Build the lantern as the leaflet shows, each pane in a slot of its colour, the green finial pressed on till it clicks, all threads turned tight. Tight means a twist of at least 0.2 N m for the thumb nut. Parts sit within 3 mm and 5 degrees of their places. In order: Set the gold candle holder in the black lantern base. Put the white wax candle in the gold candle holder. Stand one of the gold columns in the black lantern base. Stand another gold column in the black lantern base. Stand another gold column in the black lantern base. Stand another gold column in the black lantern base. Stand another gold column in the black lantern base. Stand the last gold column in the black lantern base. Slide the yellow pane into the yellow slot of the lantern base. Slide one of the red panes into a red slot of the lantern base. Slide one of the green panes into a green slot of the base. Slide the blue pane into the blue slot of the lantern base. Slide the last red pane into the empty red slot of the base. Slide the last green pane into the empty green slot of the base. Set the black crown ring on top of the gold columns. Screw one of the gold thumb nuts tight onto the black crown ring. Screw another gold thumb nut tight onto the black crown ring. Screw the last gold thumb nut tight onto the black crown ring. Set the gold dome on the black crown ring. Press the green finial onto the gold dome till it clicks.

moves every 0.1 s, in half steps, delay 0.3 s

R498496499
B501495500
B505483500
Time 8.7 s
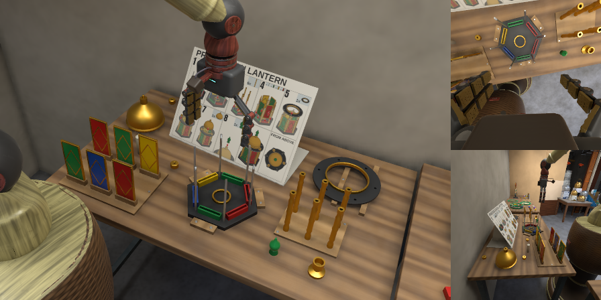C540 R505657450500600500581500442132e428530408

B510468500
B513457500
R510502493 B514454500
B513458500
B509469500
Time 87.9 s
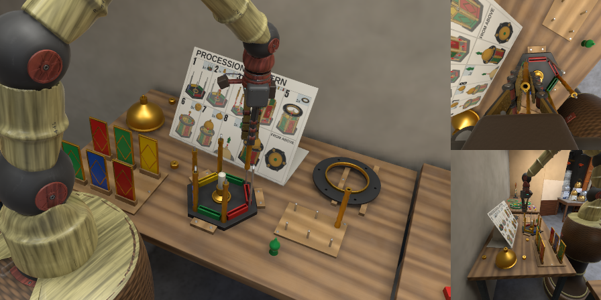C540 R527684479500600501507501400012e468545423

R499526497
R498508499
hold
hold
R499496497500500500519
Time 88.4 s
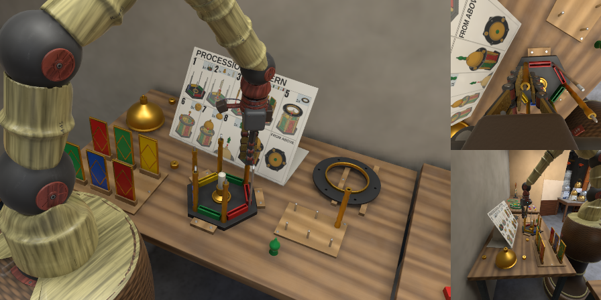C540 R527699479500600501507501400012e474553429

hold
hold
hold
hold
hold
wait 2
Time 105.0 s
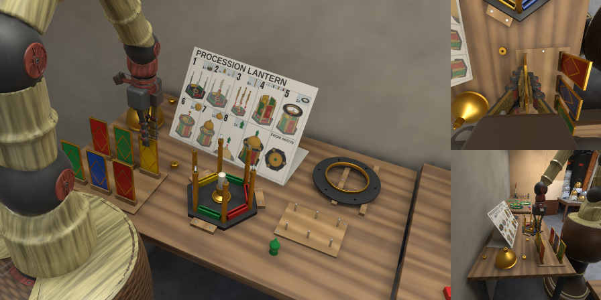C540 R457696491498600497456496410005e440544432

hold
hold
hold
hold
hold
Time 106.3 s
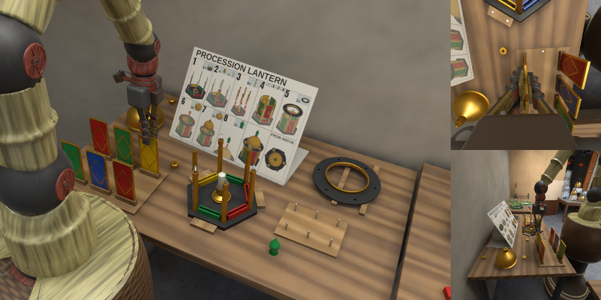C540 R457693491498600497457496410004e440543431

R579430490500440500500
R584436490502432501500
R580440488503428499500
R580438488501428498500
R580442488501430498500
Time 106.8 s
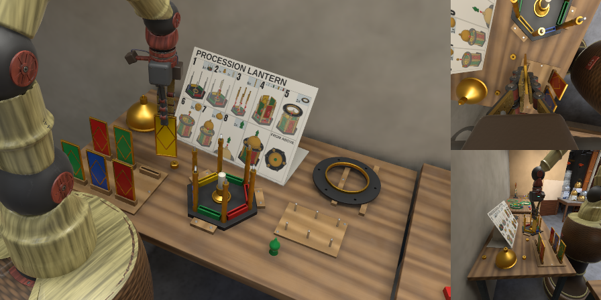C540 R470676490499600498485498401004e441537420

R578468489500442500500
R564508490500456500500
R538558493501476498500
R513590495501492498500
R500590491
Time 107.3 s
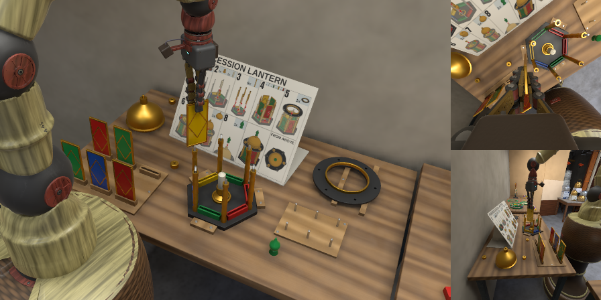C540 R494663487500600499550499414004e446534415

R500568491
R502548492
R502534492
R501518494
R502504496
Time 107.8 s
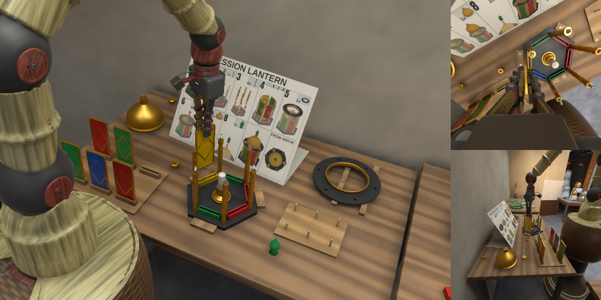C540 R497683486500600499556499417004e454541424

hold
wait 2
R503498495
R506500492503500499500
R508502488
R506502487
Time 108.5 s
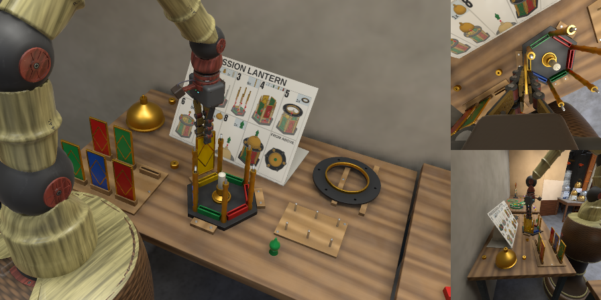C540 R498687485500600499556499417004e456543426

R503502488
R503502493
R503504495
R503506495
R500508496
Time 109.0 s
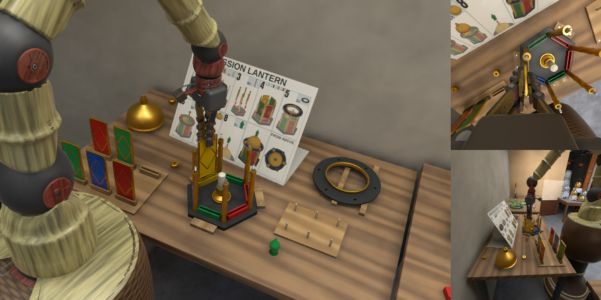C540 R499688483501600500556500417004e456543425

R499508497
R499508497
R501508498
R502508496
R502508496
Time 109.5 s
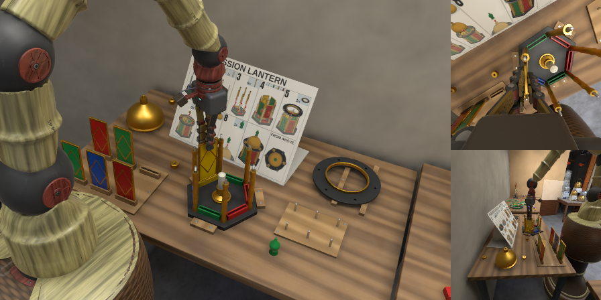C540 R499691483501600500556500417004e457544426

R499508497
R499508497
R501508498
R501496498
hold
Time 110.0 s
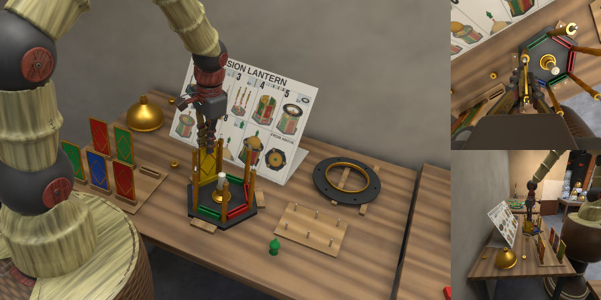C540 R500694483501600500556500417004e458545427

hold
hold
hold
hold
R500498496500500500510
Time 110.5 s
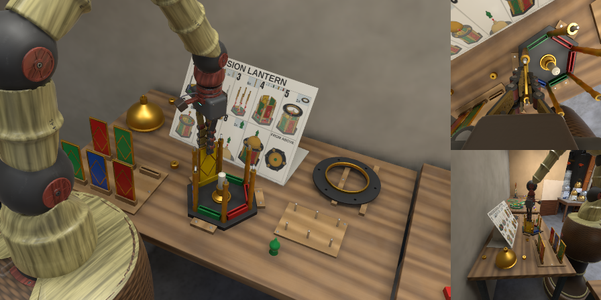C540 R500694483501600500556500417004e459546428

R500498496500500500507
hold
hold
R501496498
hold
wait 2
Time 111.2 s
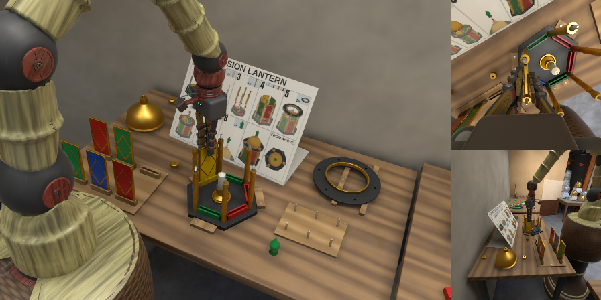C540 R499695482501600500556500417013e459546428

R499498497500500500507
hold
hold
R501496498
hold
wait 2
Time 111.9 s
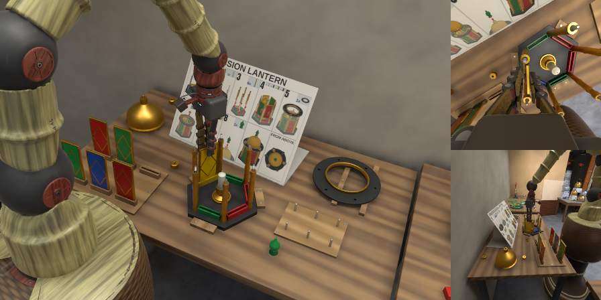C540 R499695483501600500556500417013e459546428

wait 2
R497496501
hold
R497498501
R497498501
R497496503
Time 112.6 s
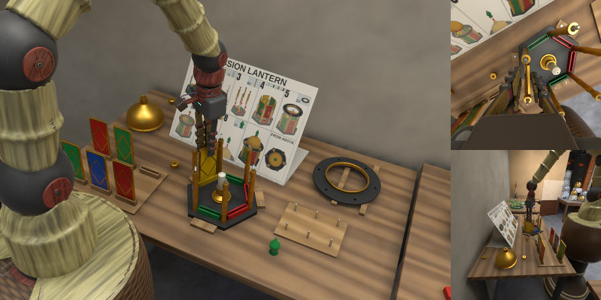C540 R499694483501600500556500417020e459546428

R497496503
hold
R503498493
R508496486
R508496488
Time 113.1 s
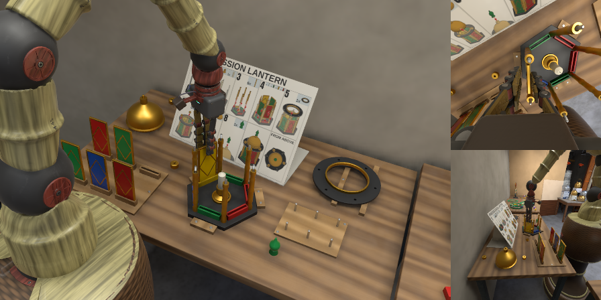C540 R498694484501600500556499417020e458546428

hold
hold
hold
R499472497
R497444497500502500508
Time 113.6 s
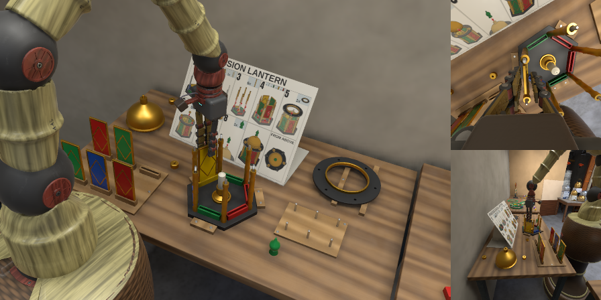C540 R500694483501600500556500417020e459546428

R482424492500510500500
R459422483500520500500
R430448475500536500500
R406482466500550500500
R393504460499560502500
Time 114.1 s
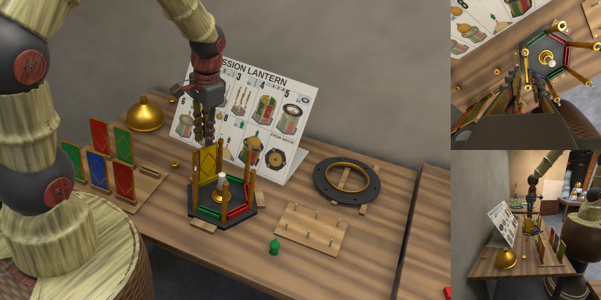C540 R498685482501600500553500416020e454541422

R392508462501566503500
R395512461501568503500
R395514461499566502500
R395514461499560502500
R402516464502552501500
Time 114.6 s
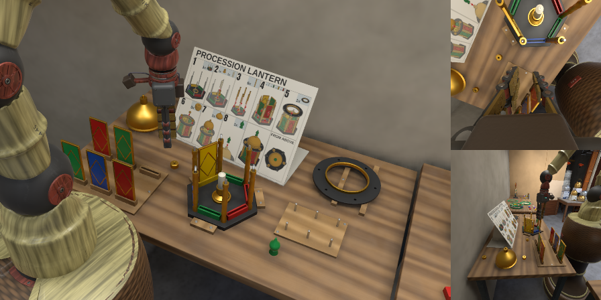C540 R473679474501600500509500400028e440534410

R426518470501536503500
R452516480501522503500
R476510489
hold
hold
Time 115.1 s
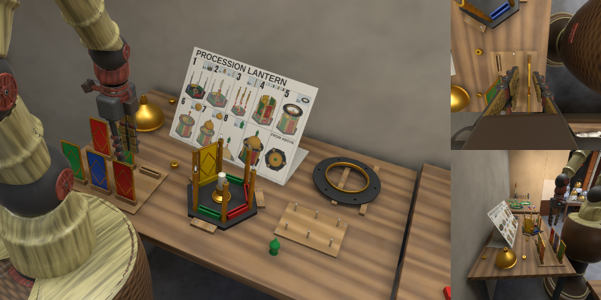C540 R446685465502600500458501409028e431533402

hold
R499522497496500505500
R499546497493500506500
R500550500494500504500
R500534500
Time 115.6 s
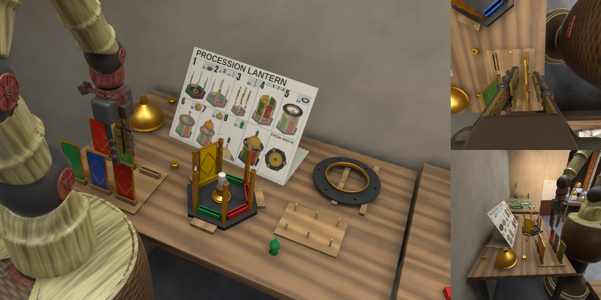C540 R444686464501600500456501410028e431533402

R500516496
hold
hold
R501496498500500500472
hold
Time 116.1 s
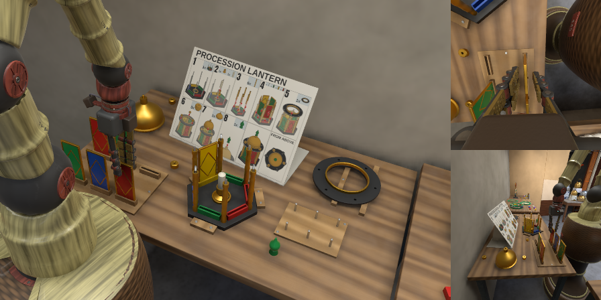C540 R444696464498600496456496410028e433538414

hold
hold
hold
hold
hold
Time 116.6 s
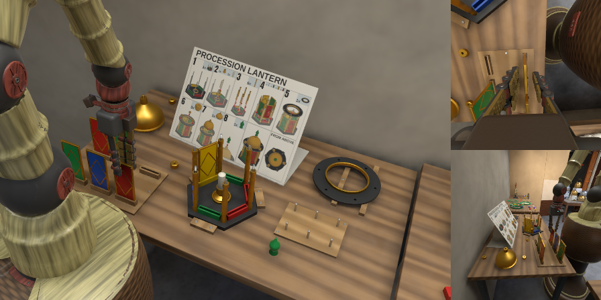C540 R444696464498600496456496410028e434538414

hold
hold
hold
hold
hold
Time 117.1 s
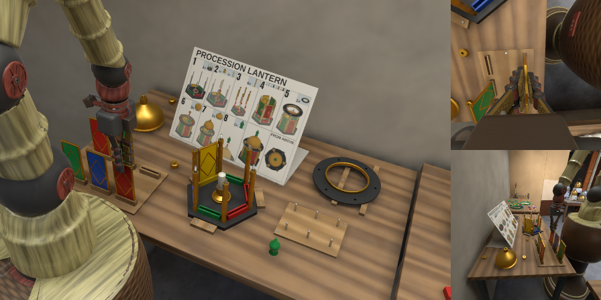C540 R444696464498600496456496410005e433538414

hold
hold
hold
hold
R501474498
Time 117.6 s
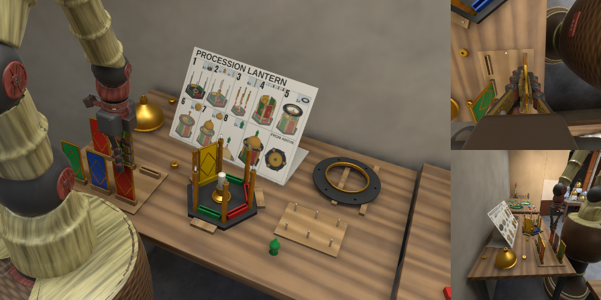C540 R444696464498600496456496410005e433538414

R503450499
R509420500500508500500
R522402501500514500500
R544396505500520500500
R567402507500528500500
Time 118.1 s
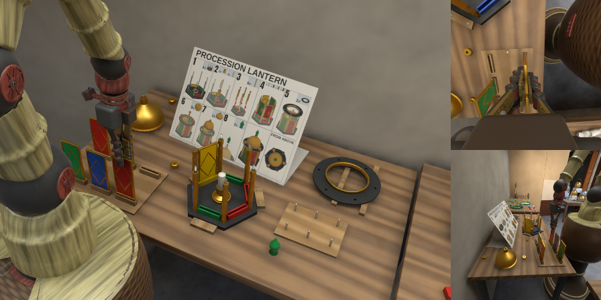C540 R444691464498600496456496410004e433535410

R587414507500532500500
R599426506499534497500
R608438504499536497500
R613448503499538497500
R617458503499540497500
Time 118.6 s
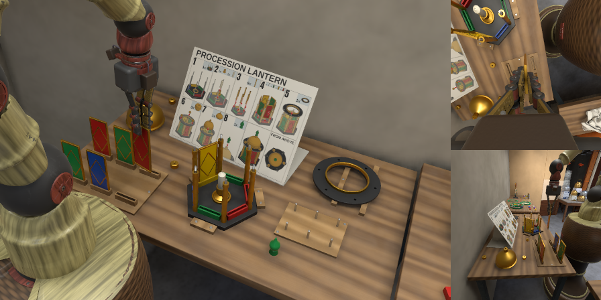C540 R458666466497600498438497421004e431529393

R620464502500540496500
R622468503500540496500
R622468503500540496500
R622470503500538496500
R623476501502534496500
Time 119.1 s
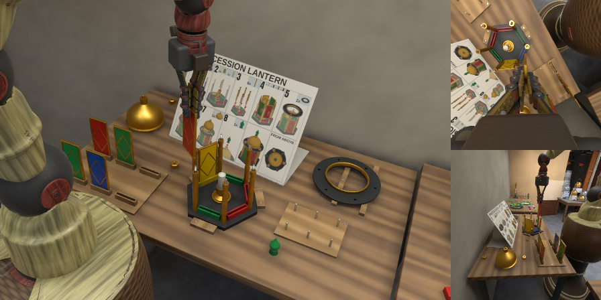C540 R492652467497600499413497451004e437528397

R620496502502532496500
R612522501499530497500
R582564503499524497500
R548598500502520496500
R517616497
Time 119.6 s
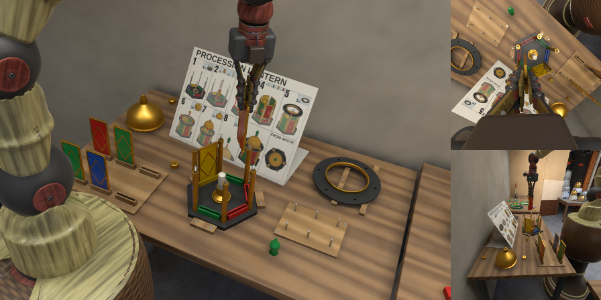C540 R521647468498600500402498479004e452531406

R499616497
R492602498
R492580498
R492558498
R493540497
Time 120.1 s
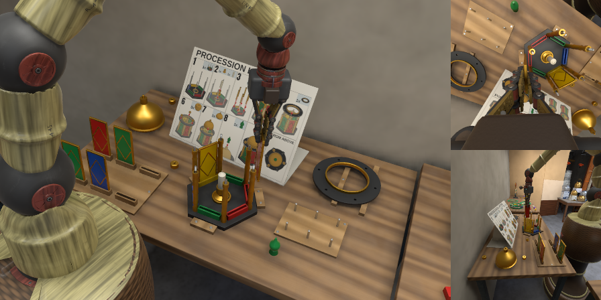C540 R533675469499600500400499493004e467541416

R495518497
hold
hold
hold
hold
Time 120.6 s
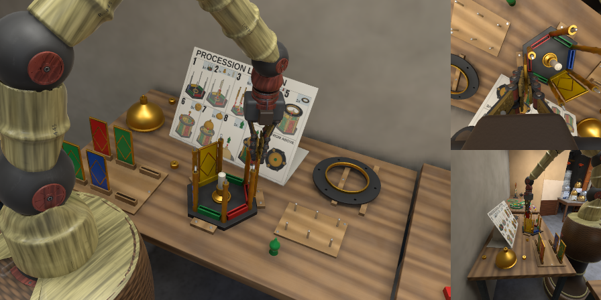C540 R532687469499600501400499493004e472546420

hold
R498498499
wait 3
R496498500
R491500500498500499500
R489500499
R487500499
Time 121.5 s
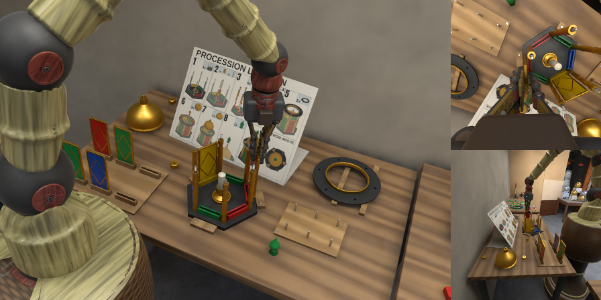C540 R532687469499600501400499493004e472546421

R487502499
R488502497
R492502498
R494504499
R496506498
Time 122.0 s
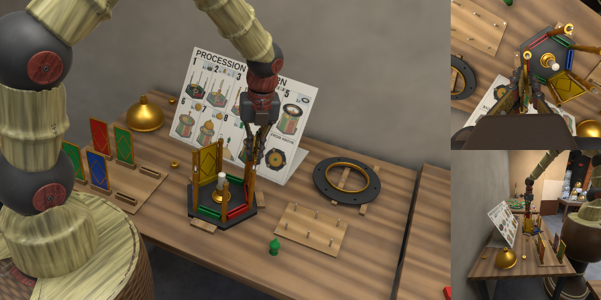C540 R530688469500600500400500493004e471546421

R498508499
R498508499
R498508499
R499508497
R499508497
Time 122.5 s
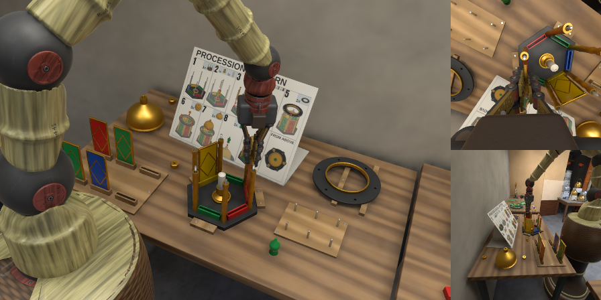C540 R528691469500600500400500493004e472547422

R499508497
R498508499
R496508498
R496508498
R498496499
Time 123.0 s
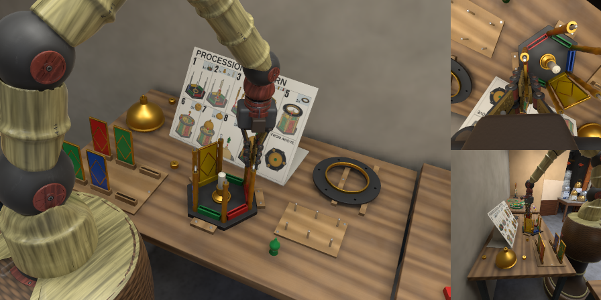C540 R528694469500600500400500493004e473548423

hold
hold
hold
hold
hold
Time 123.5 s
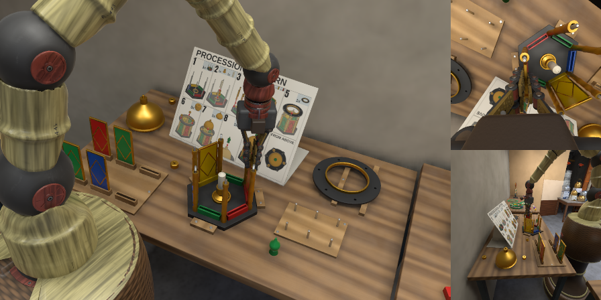C540 R528694469500600500400500493004e473549423

R499498497500500500510
R497498497500500500507
hold
hold
R500496500
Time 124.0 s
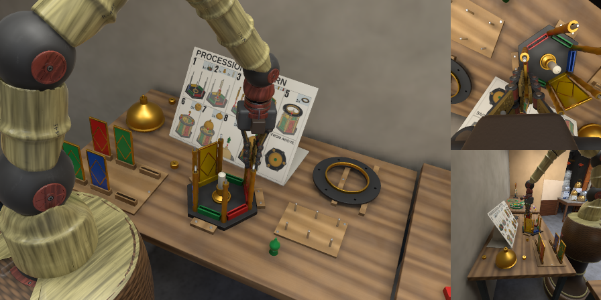C540 R528694469500600500400500493004e473549423

hold
R498496499500500500507
hold
hold
hold
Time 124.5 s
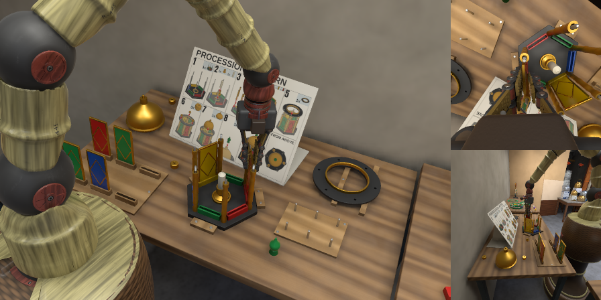C540 R528694469500600500400500493013e473549423

hold
hold
hold
hold
hold
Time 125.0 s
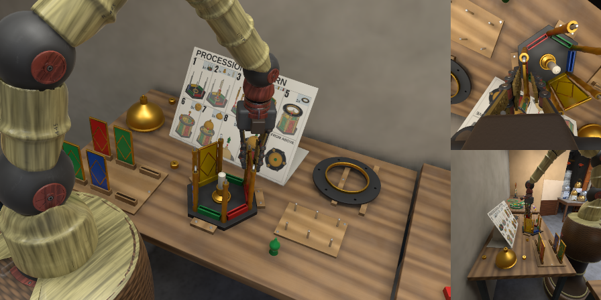C540 R528694469500600500400500493020e473549423

R499468497
R493440501
R464430512500492500500
R426440523500482500500
R399462533500474500500
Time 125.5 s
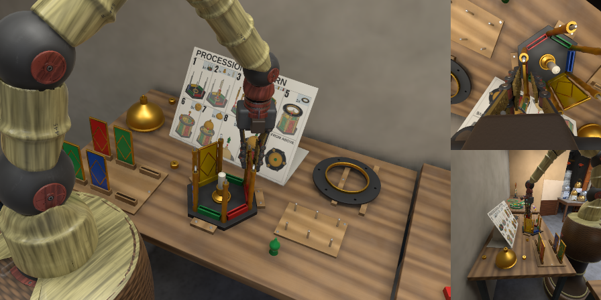C540 R528692469500600500400500493020e472548422

R386482538499466502500
R383494539499460502500
R383496539501458503508
R382498536501456503500
R382498536501454503500
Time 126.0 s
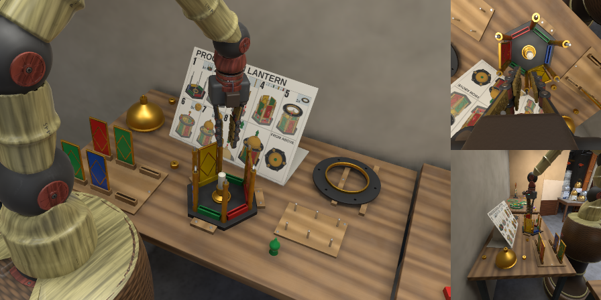C540 R508680476500600500403500474020e457539419

R382498536501452503500
R384498537501452503500
R384500537501456503500
R384504537501460503500
R386510538501462503500
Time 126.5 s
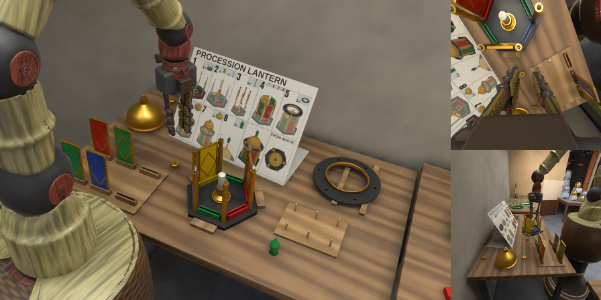C540 R476680487501600500422500437028e444537420

R391514536501468503500
R418520526503478503500
R448524513503486503500
R476516504
R496504500501498503500
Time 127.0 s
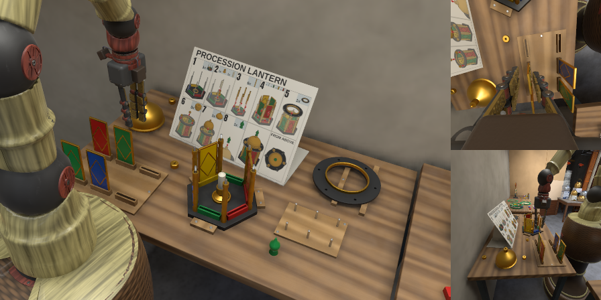C540 R445682498501600499450500414028e433538426

hold
R501496498
R498500499
R500522500497498503500
R503544499494498504500
